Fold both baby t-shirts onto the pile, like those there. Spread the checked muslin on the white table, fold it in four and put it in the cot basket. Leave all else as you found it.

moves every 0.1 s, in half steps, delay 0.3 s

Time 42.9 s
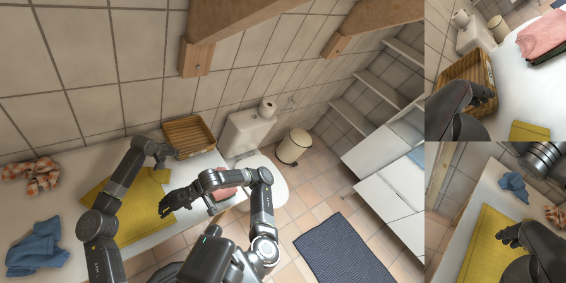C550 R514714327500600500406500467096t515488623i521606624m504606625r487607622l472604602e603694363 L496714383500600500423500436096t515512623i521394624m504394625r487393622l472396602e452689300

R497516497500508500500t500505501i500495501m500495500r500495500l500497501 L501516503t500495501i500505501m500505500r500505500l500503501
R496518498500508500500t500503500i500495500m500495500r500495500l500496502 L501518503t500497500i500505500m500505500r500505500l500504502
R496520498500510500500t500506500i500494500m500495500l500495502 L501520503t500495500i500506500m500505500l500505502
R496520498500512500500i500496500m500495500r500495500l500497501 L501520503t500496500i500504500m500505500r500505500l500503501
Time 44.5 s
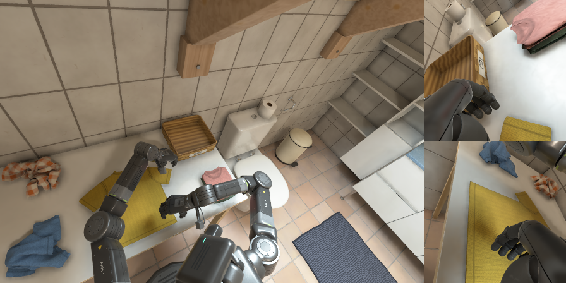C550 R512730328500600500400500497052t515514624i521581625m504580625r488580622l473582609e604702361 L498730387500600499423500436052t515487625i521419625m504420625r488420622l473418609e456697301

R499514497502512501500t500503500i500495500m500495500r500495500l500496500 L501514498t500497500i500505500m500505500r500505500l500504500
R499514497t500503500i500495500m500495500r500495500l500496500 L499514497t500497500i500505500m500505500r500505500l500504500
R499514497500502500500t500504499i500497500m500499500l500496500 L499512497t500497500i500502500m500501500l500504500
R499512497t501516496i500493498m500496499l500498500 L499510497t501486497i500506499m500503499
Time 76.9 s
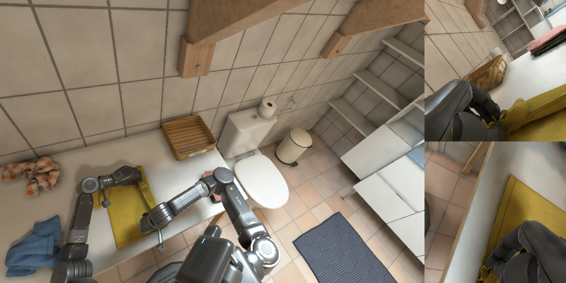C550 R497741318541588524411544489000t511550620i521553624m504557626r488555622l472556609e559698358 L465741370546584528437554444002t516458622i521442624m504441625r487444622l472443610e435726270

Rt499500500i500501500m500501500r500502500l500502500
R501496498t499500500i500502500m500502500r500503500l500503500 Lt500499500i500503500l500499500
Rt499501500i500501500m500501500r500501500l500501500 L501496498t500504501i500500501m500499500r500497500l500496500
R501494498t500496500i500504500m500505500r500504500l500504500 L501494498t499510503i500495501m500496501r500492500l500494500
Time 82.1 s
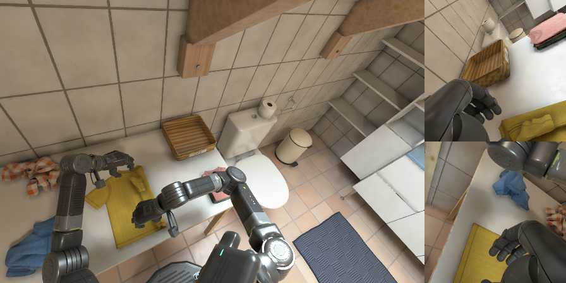C550 R489709313512599508404513475035t515522625i521572625m504572625r488572621l472574610e568688354 L455709363518598511431520431034t515478624i521428626m504428625r487428622l472426609e437697274

R469526485498492506500 L452526475498496506500m500501500
R468528484497492507500l500499500 L450528475495496507500r500501500
R468530484495492507500 L450530475495496507500
R469532485495492507500m500499500 L450530475497496507500t500499500i500501500l500501500
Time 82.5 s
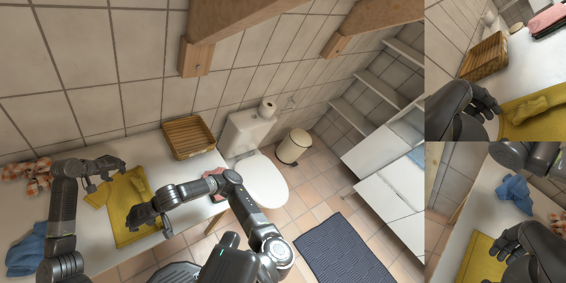C550 R484714310509599506405511470034t515522625i521571625m504571625r488572621l472574610e565691353 L446714359515598510432517429034t515477624i521429625m504428625r487428622l472426609e434699270

R471532486497490507500 L452530475497494507500
R471530486497490507500t500501500i500499500r500499500 L455528477497494507500r500501500
R475530487494490508500 L461528479495494507500m500501500
R477530488494490508500l500499500 L464528483495494507500i500501500m499500500l500501500
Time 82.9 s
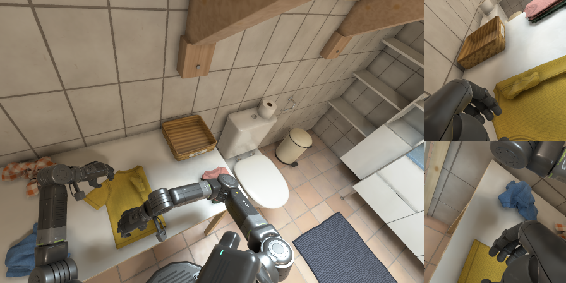C550 R476721307505600503407506464033t515523625i521571625m504570625r488571621l472573610e562696350 L434721354510599508434512426032t515477624i521430625m504429625r487429622l472427609e431700265

R482528490495490507500 L469526485497496507500m500501500
R484524491497490507500 L476524485497496507500
R489522491498494506500 L481522488498496506500
R490522492498496504500 L487522490
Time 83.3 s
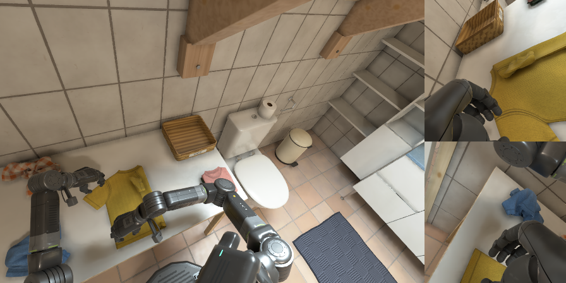C550 R470728304500600500409500457031t515524625i521570625m504570625r488570621l472572610e560701347 L426728350505600505436507423031t515476624i521431625m504430625r487430622l472428609e429701261

R492520492 L489520491
R493518495 L490516492
R495514496 L492512494
R495512496 L495512496
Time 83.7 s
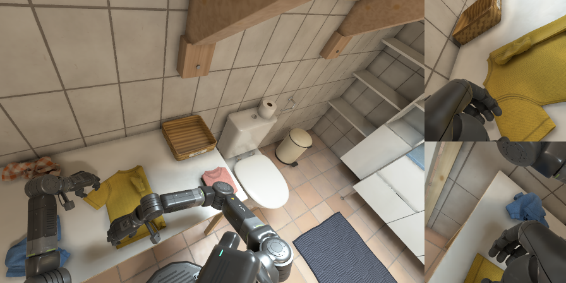C550 R467733303497600498412496453031t515524625i521570625m504570625r488570621l472572610e560704344 L421733348502600503438504422030t515476624i521431625m504430625r487430622l472428609e429702259

R497510497 L499510497
R501508498 L501508498
hold
hold
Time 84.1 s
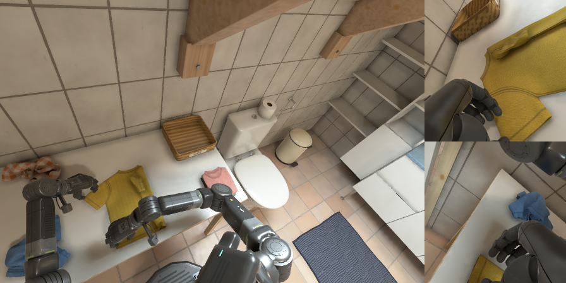C550 R466736302497600498412496453031t515524625i521570625m504570625r488570621l472572610e559706343 L419736347502600504438504422030t515476624i521431625m504430625r487430622l472428609e429703258

hold
R503502499 L504500500
R503504499 L504504500
R502508501 L504508500
R504510502 L504508502
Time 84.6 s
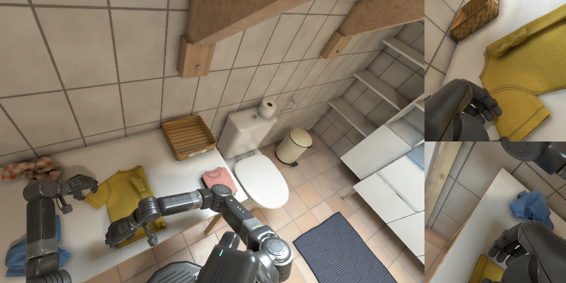C550 R466737302497600498412496453031t515524625i521570625m504570625r488570621l472572610e559706342 L419737346502600504438504422030t515476624i521431625m504430625r487430622l472428609e429703258

R504512500499500502500 L504510502
R504510500 L504510502
R504510500 L504510500
R504510500 L506508500
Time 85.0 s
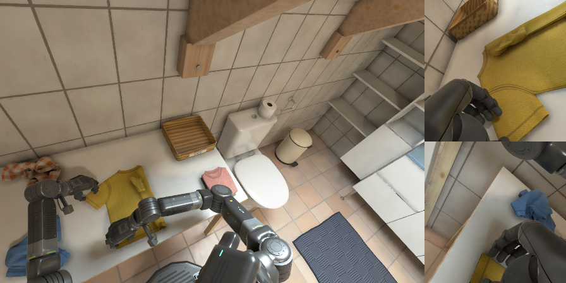C550 R466739302497600498412496453031t515524625i521570625m504570625r488570621l472572610e559707342 L420739347502600503438504422030t515476624i521431625m504430625r487430622l472428609e430704258

R503510499 L504508500
R502506501 L504506500
hold
hold
